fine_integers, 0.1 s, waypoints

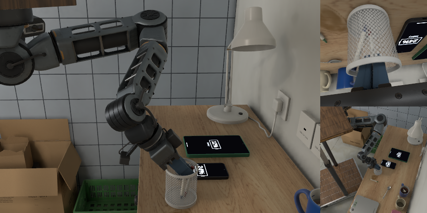R 507 -455 83, 52 -38 -77, 59 81 0, 7. Camera -7 -845 521, 68 63 -38, 68 -73 0
50677,-45529,8321,7628,23442,-2732,686

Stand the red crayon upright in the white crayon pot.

50667,-45454,8282,7631,23468,-2720,1286
